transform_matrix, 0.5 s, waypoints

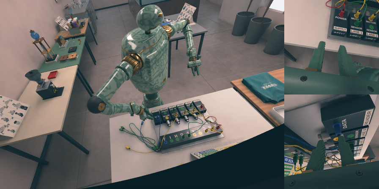R 174 -286 120, 45 40 -80, -67 74 -1, 26. L 343 247 209, 51 -57 -64, -74 -67 0, 26. Base. Camera 505 -728 985, -45 52 -73, 83 54 -13
right matrix: -0.590 -0.671 0.450 0.174 -0.541 0.742 0.397 -0.286 -0.600 -0.009 -0.800 0.120; gripper: 0.026
left matrix: 0.433 -0.743 0.510 0.343 -0.477 -0.669 -0.570 0.247 0.765 0.003 -0.644 0.209; gripper: 0.026
base: 0.000 0.000 0.000

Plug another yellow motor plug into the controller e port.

right matrix: -0.815 -0.569 0.114 0.170 -0.564 0.823 0.071 -0.349 -0.134 -0.006 -0.991 0.146
left matrix: 0.433 -0.743 0.510 0.343 -0.477 -0.669 -0.570 0.246 0.765 0.003 -0.644 0.209
